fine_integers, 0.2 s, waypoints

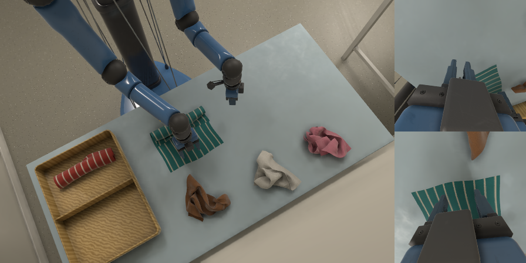R 604 -24 62, 24 -1 -97, 0 -100 1, 66. L 505 248 98, 14 0 -99, 81 -57 11, 20. Base. Camera 932 -107 1318, -29 12 -95, 49 87 -4
60410,-2416,6173,31119,-39,3833,6561,50545,24760,9779,27262,14186,1981,2004,0,0,0

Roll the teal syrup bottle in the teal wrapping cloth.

60428,-2413,6538,31118,-44,3845,6561,50537,24757,9788,27261,14185,1984,2004,-1,1,-3
